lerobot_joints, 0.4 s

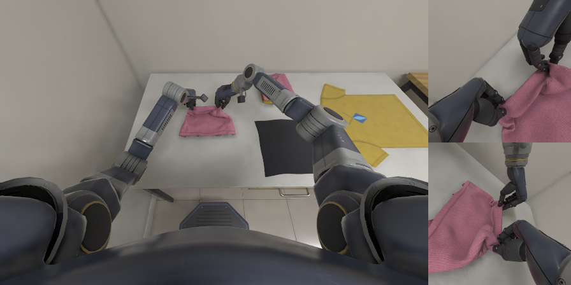R joints 16 70 -75 43 96 -59 -61, 639 -45 851, 8 0 -100, 24 97 2, 0, tips 20 46 124, 20 63 126, 5 55 127, -12 50 122, -28 52 109. L joints 17 43 -45 74 15 -66 20, 639 111 851, 8 0 -100, -99 14 -8, 0, tips 14 -35 124, 22 -50 126, 2 -49 126, -13 -47 122, -28 -49 109. Torso joints 565. Base. Head 0 60. Camera 101 0 1409, 50 0 -87, 0 -100 0
{"right_j1.pos": 15.9, "right_j2.pos": 69.8, "right_j3.pos": -75.4, "right_j4.pos": 43.3, "right_j5.pos": 95.8, "right_j6.pos": -59.0, "right_j7.pos": -61.2, "right_grip.pos": 0, "right_thumb_x.pos": 19.7, "right_thumb_y.pos": 46.2, "right_thumb_z.pos": 124.1, "right_index_x.pos": 20.4, "right_index_y.pos": 62.9, "right_index_z.pos": 126.1, "right_middle_x.pos": 4.6, "right_middle_y.pos": 54.5, "right_middle_z.pos": 126.9, "right_ring_x.pos": -12.5, "right_ring_y.pos": 50.3, "right_ring_z.pos": 121.8, "right_little_x.pos": -27.6, "right_little_y.pos": 51.8, "right_little_z.pos": 109.1, "left_j1.pos": 17.3, "left_j2.pos": 42.7, "left_j3.pos": -44.8, "left_j4.pos": 74.0, "left_j5.pos": 15.2, "left_j6.pos": -65.7, "left_j7.pos": 20.1, "left_grip.pos": 0, "left_thumb_x.pos": 14.4, "left_thumb_y.pos": -35.5, "left_thumb_z.pos": 123.9, "left_index_x.pos": 22.1, "left_index_y.pos": -50.1, "left_index_z.pos": 125.6, "left_middle_x.pos": 1.6, "left_middle_y.pos": -49.3, "left_middle_z.pos": 126.2, "left_ring_x.pos": -12.7, "left_ring_y.pos": -46.8, "left_ring_z.pos": 121.6, "left_little_x.pos": -28.0, "left_little_y.pos": -49.2, "left_little_z.pos": 109.0, "t1.pos": 565.0, "forward.pos": 0.0, "left.pos": 0.0, "turn_left.pos": 0.0, "pan.pos": -0.1, "tilt.pos": 60.1}

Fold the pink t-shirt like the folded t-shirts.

{"right_j1.pos": 14.6, "right_j2.pos": 69.3, "right_j3.pos": -74.7, "right_j4.pos": 40.6, "right_j5.pos": 96.4, "right_j6.pos": -59.2, "right_j7.pos": -63.1, "right_grip.pos": 0, "right_thumb_x.pos": 19.9, "right_thumb_y.pos": 79.1, "right_thumb_z.pos": 105.0, "right_index_x.pos": 19.9, "right_index_y.pos": 41.6, "right_index_z.pos": 117.8, "right_middle_x.pos": 4.6, "right_middle_y.pos": 40.7, "right_middle_z.pos": 119.6, "right_ring_x.pos": -12.5, "right_ring_y.pos": 50.3, "right_ring_z.pos": 121.8, "right_little_x.pos": -27.5, "right_little_y.pos": 51.8, "right_little_z.pos": 109.1, "left_j1.pos": 16.9, "left_j2.pos": 42.8, "left_j3.pos": -44.7, "left_j4.pos": 72.1, "left_j5.pos": 15.4, "left_j6.pos": -64.8, "left_j7.pos": 19.8, "left_grip.pos": 0, "left_thumb_x.pos": 19.8, "left_thumb_y.pos": -70.0, "left_thumb_z.pos": 107.1, "left_index_x.pos": 18.3, "left_index_y.pos": -28.8, "left_index_z.pos": 114.8, "left_middle_x.pos": 5.5, "left_middle_y.pos": -37.3, "left_middle_z.pos": 119.4, "left_ring_x.pos": -12.7, "left_ring_y.pos": -46.7, "left_ring_z.pos": 121.6, "left_little_x.pos": -27.9, "left_little_y.pos": -49.2, "left_little_z.pos": 109.0, "t1.pos": 565.0, "forward.pos": 0.0, "left.pos": 0.0, "turn_left.pos": 0.0, "pan.pos": 0.0, "tilt.pos": 59.9}
